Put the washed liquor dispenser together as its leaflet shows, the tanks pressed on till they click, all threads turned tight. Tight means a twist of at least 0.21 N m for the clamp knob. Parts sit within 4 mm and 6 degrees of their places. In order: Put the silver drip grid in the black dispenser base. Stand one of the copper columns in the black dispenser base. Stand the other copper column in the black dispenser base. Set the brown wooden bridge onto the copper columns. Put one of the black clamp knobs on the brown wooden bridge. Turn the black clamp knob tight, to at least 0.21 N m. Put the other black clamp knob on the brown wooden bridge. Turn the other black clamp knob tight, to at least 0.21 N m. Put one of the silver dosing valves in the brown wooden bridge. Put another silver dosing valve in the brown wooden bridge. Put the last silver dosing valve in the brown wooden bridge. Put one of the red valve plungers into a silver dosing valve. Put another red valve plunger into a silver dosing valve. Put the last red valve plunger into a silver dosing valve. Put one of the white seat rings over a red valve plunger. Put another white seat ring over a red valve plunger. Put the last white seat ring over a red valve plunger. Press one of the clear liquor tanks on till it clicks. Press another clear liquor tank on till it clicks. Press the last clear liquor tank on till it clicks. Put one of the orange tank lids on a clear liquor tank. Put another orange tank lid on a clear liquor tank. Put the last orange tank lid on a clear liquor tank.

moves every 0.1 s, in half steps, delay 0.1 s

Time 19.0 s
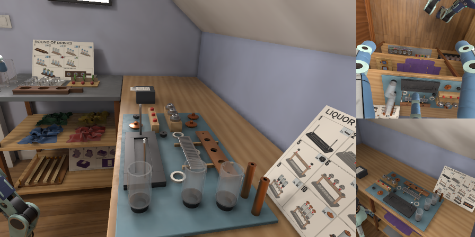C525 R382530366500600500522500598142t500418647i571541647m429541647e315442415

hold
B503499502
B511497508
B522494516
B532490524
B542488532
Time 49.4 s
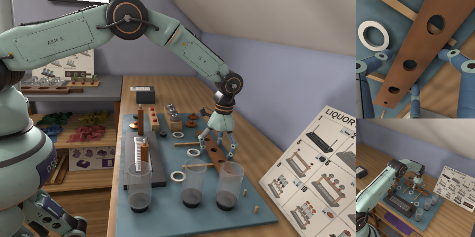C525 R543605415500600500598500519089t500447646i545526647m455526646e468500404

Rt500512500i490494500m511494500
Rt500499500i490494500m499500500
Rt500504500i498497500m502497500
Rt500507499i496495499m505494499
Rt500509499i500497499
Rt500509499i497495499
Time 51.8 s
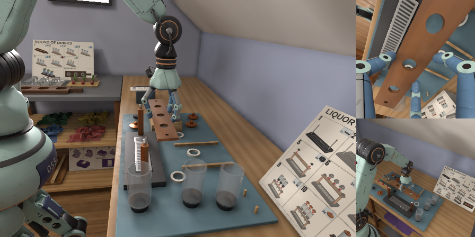C525 R491568407502600500598498518070t500454647i536521646m465521647e425453397

R434492489498500504500
R463512494
R488522499
R500516500
hold
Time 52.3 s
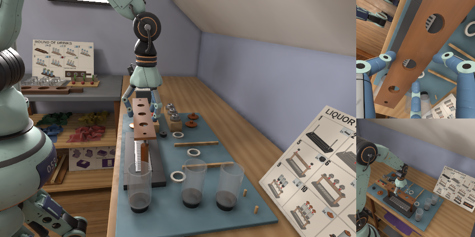C525 R479569406500600500598500518070t500454647i536521646m465521646e415448395

hold
hold
R500502500500500502500
R500504500498502502500
R502508500
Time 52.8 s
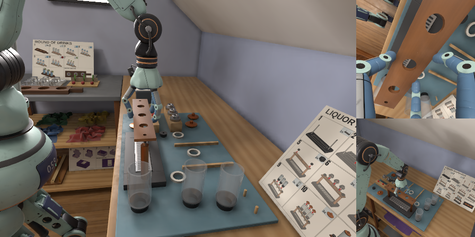C525 R479569406499600500598501518070t500454647i536521646m465521646e416448395

R500510500
R500510500
R500512500
R500514500
R500516500
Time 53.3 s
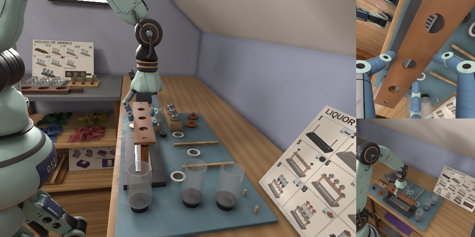C525 R480572406499600499599501517070t500454647i536521646m465521646e418449396

R500514500
R500512500
hold
hold
hold
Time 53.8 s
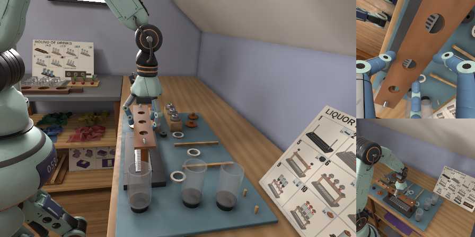C525 R480575406499600499599501517070t500454647i536521646m465521646e420450396

Rt500504500i500498500m501497500
R500498500t500499500i499500500m501500500
Rt500498500i502501500m498501500
R500496500t500496500i504502500m496502500
R500480502t500491500i512506500m488506500
R497464508t500492499
R490458535500498500500t500497499i507504500m492503500
R483460564500496500500
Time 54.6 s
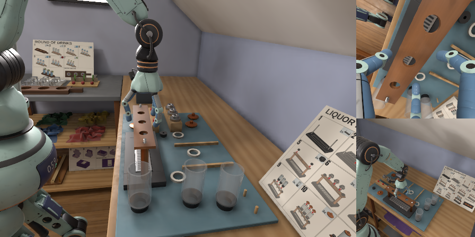C525 R479571406499600499599501517089t500445647i544526647m456526647e417449396

R476474593500494500500t500502500m499500500
R472492614500490500500
R469504620502486502500
R469508620502484502500
R469512620502484500500
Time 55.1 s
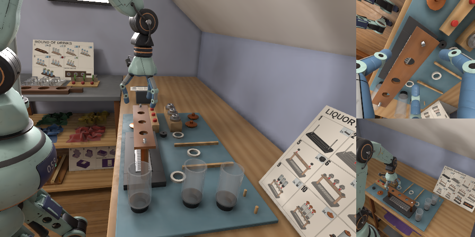C525 R473565432499600498597501525092t500446647i546527646m453527647e413448401

R467514620504482500500
R467516622504482500500
R469522618502482500500
R470538614502482502500
R473558606502484502500
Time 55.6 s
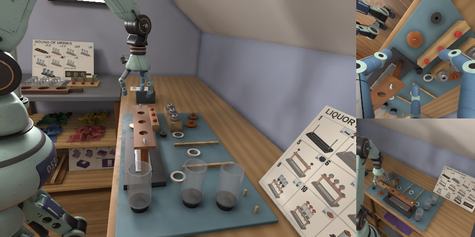C525 R464569464500600499592500540092t500446647i546527646m453527647e417453415

R477580587504488500500
R481598568504490500500
R490596541502492500500
R496586519502494500500
R499562506
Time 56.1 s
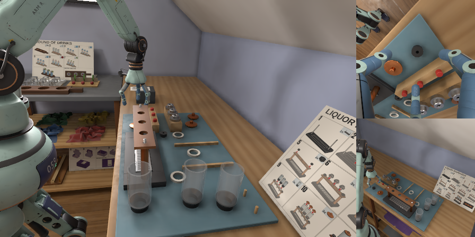C525 R459590485500600499587501550092t500446647i546527646m453527647e425466435

R500540500
R500520498
hold
hold
R500510500t500506500i495497500m505497500
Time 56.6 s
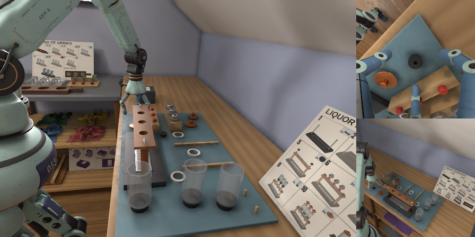C525 R459600486500600500586500551092t500446647i546527646m453527647e428470439

R502520498t500512500i490494500m510494500
R502524498t500512500i490494500m510494500
R500522500t500512500i490494500m510494500
R500516500t500512500i490494500m511494500
R500510500t500512500i490494500m511494500
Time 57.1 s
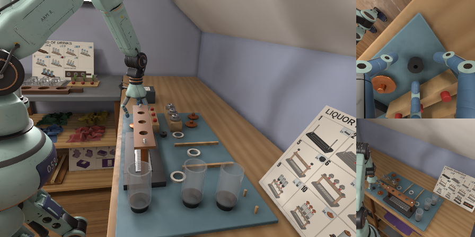C525 R459604485500600500586500551068t500458647i537521647m463521647e429473441

Rt500512500i490494500m511494500
R500502500t500512500i490494500m511494500
Rt500512500i490494500m511493500
R500500500t500511500i489494500m511493500
Rt500505500i494496500m505497500
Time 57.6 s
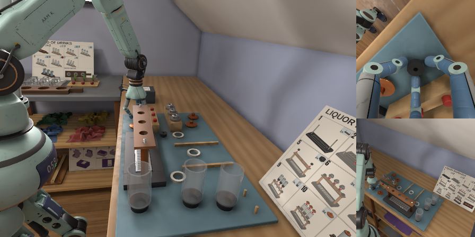C525 R459606485500600500586500551033t500477647i522513647m479513647e430474441

Rt500502499i498499499m503498498
Rt500507496i493496496m509495495
Rt500511494i488493493m513492492
R500496500t500510495
R500480498m512492494
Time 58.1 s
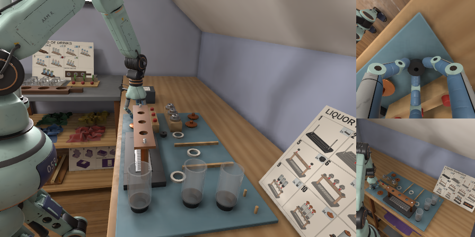C525 R459606485500600500586500551026t500480647i519511647m482511647e430474441

R502460496500498500500
R504430481500490500500
R508406463500480500500
R512398440500468500500t500509497i490494496m510493496
R516402426498456500500t500510496i489493495m512493495
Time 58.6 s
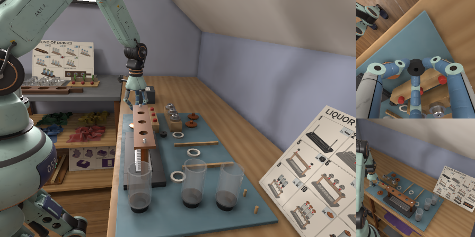C525 R460591481500600500582499557026t500480646i519511646m482511646e425465433

R519412413498444500500t500511496i488492494m513492494
R522422405498434502500t500511495i487492493m514491493
R523434397498426502500
R524446389498420500500
R525458383498418500500
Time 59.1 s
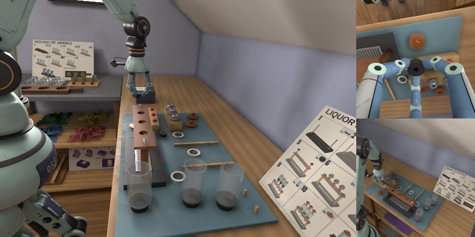C525 R465568458500600501540499592025t500480647i519511646m482511647e416451411

R527468378498414500500
R527482378498414500500
R527490378498416498500
R526496374498418498500
R526498374496422498500
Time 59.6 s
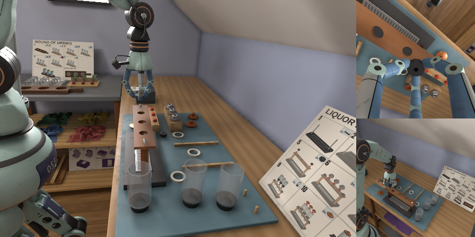C525 R472561425500600501464499593025t500480647i519511646m482510647e408446397

R528500374496428500500
R528502374498434500500
R528504374498446500500
R527506378498458498500
R523514395498472498500
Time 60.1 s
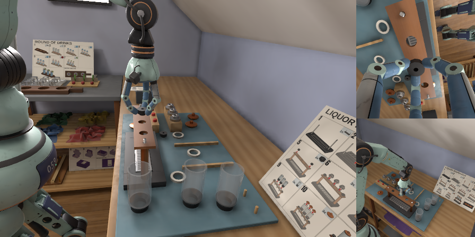C525 R479561392499600501416499554025t500480647i519511646m482510647e409446392

R517522418496484498500
R512528448496492498500
R506530477498496500500
R501520494t500510496i490493495m511492494
Rt500508496i492494496m509493495
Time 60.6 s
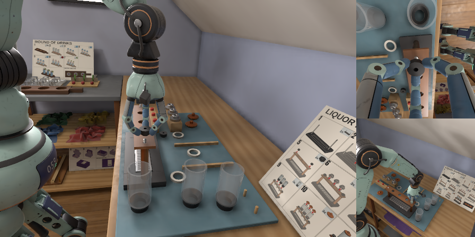C525 R483566373500600500409500540025t500480647i519511646m482510647e417448387

hold
hold
R500504500t500509497
R500508500
R500510500
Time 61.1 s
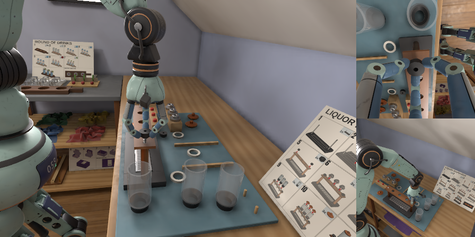C525 R483567373500600500408500540026t500480646i519510646m482510646e417449387

R500510500
R500512502
R500512502
R500506500
R500502500
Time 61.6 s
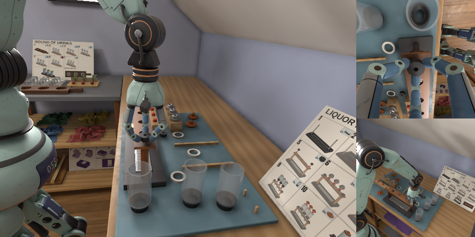C525 R482570373500600500408500540026t500480647i519511646m482510646e419449387

Rt500510495i489493495m511492494
Rt500511495i488492494m512492494
R500502500500508500500m513491494
R500500500500546500500t500512495
R500500500500588500500t500511495
R500500500500608500500i487492494
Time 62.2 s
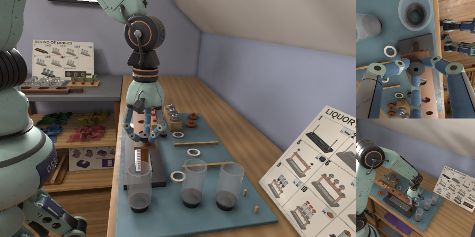C525 R482570373500600500421500561025t500480646i520510646m482511647e419449387

R498500500500610500500
R498500500500612500500
R498500500500612502500
R498500500500612502500
R498500500500610500500
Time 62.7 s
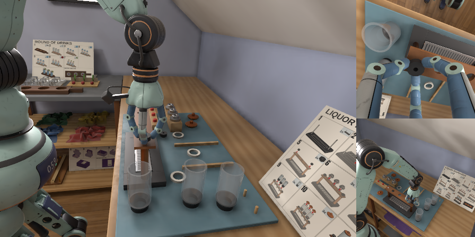C525 R482570373500600500512500599025t500480646i519510646m482510647e419449387

R498500500500610500500
R498500502500612500500
R498500502500612500500
R498500502500612500500
R500500502500610500500
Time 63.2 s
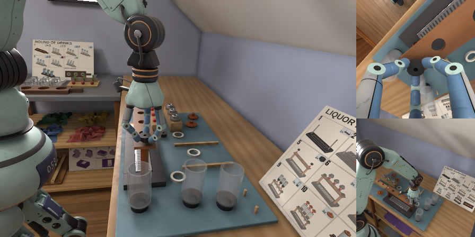C525 R482570373500600500592500540025t500480646i519510646m482510647e419449387

R500502502502612500500
R500500502502610500500
R500500502500610500500t500512495i488493495m513490493
R500502502500612500500
R500500502500612500500
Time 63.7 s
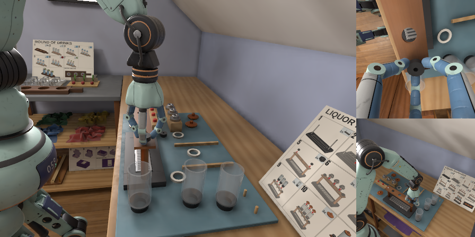C525 R482571373500600500581500441025t500480646i519510646m482510647e419449387

R500500502500612500500
R502502502500610500500
R502502502500612500500t500511496i489493495m511491494
R500500500500612500500t500510496i490493495
R500500500500612500500
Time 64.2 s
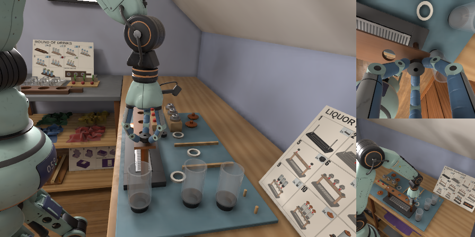C525 R482571373500600500489500401025t500480646i519511646m482510647e419449387

R502502500500610500500i491494496m510492495
R502502500500612500500t500509496m509492495
R500502500500610500500i492495496
R500502500498612500500
R500502500498604500500
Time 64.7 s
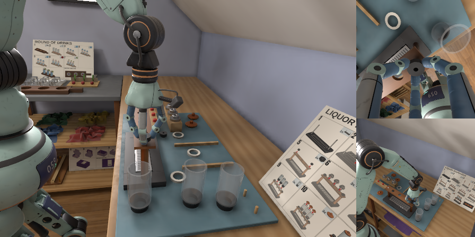C525 R482571373500600500409500459026t500480647i519510646m482510647e419449387

R500500500500564500500t500510496i490494496m510492495
R500500500500522500500t500512495i488493495m512491494
R500502500500504500500i488493494m512491493
hold
Rt500509496i491495496m509493495
R500500500500496500500t500503499i497498499m503498499
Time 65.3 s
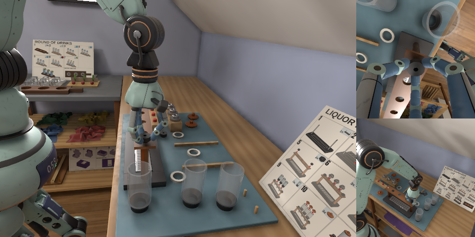C525 R482571373500600500400500498025t500480647i519510646m482510646e419449387

R500500500500492500500t500499500i501501500m499501500
R500502500500478500500t500497500i503501500m497502500
R500502500500458500500t500495500i504502500m496502500
R500500500500426500500t500493500i505503500m495503500
R500498500500400500500t500495500
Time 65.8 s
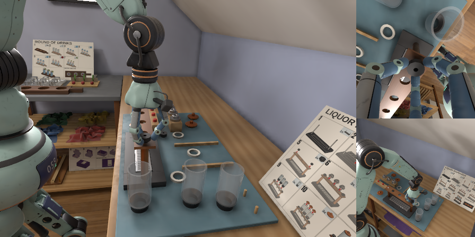C525 R482571373500600500402500480032t500477647i522512646m479511647e419449387

R500498500500388500500t500498500i501501500m498502500
R502498500500386500500
R502498500500386500500
R500500500500386500500
R500500500500386500500
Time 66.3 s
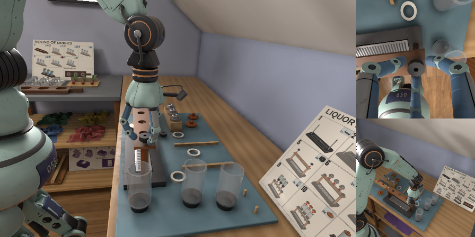C525 R482570373500600500465500406040t500472647i524514646m476514647e419449387

R500500498502386500500
R500500498502386500500
R500500500500388500500
R500500500500388500500
R500500500500386500500
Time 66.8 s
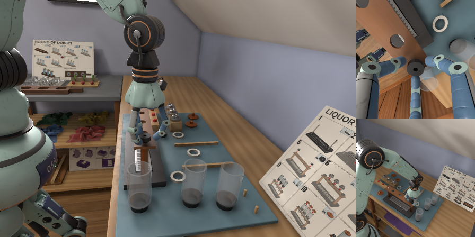C525 R482570373500600500565500424039t500472647i524514646m476514647e419449387

R500500500500386500500
R500500500500388500500
R500500500500386500500
R500500500500386500500
R500500500500386500500
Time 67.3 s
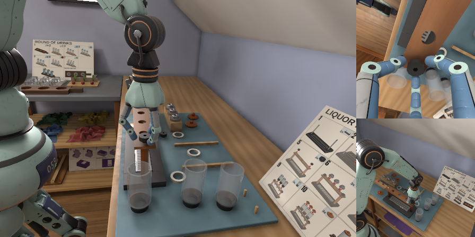C525 R482570373500600500598500520039t500472647i524514646m476514647e419449387

R500500500500388500500
R500500500500388500500
R500500500500386500500
R500498500500386500500
R500498500500386500500
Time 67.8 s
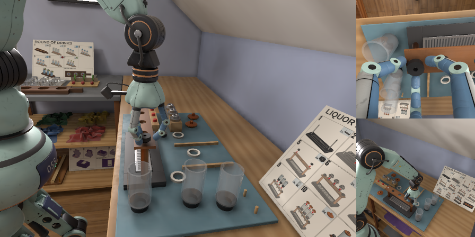C525 R482570373500600500529500596039t500472647i524514646m476514647e419449387

R500500500500384500500
R500500500500384500500
R500500500500386500500
R500500500500396500500
R500500500500434500500
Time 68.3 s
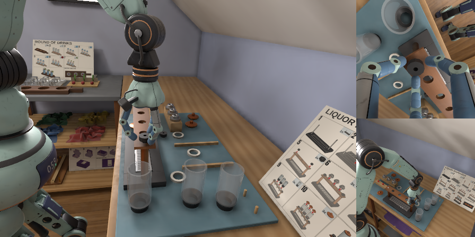C525 R482570373500600500430500571039t500472647i524514646m476514647e419449387

hold
hold
hold
R500500500500502500500t500505500i496498500m505497500
R500500500500506500500
R500500500500516500500t500505500i496498500
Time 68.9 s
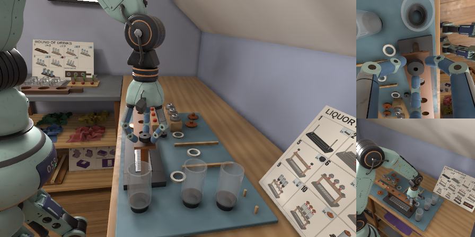C525 R482570373500600499412500548038t500473647i524513646m477514647e419449387

R500500500500530500500t500504500i496498500m504498500
R500500500500564500500t500502499i498499499m503498499
R500500500500598500500t500506498i493496497m508495497
R500500500500614500500t500510495i488493494m512491493
R500500500500614500500t500511495i488493494m513490492
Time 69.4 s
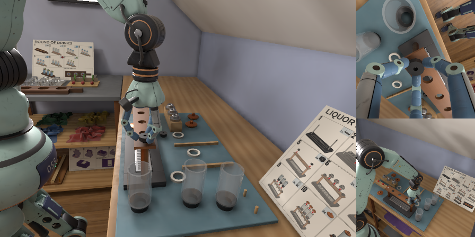C525 R482570373500600500444500583028t500478647i519511646m482512647e419449387

R500500500500614500500m512490493
R500498500500616500500i489494495
R500498500500616500500m511490494
R500498500500614500500
R500498500500614500500
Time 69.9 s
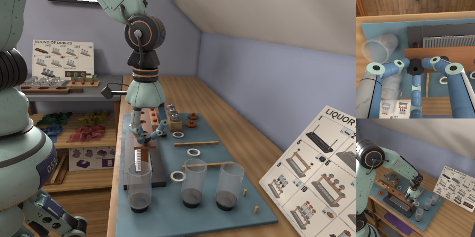C525 R482570373500600500547500588025t500479646i518510645m483511646e419449387

R500498500500616500500
R500498500500616500500
R498500500500614500500
R498500500500614500500
R500498500500616500500
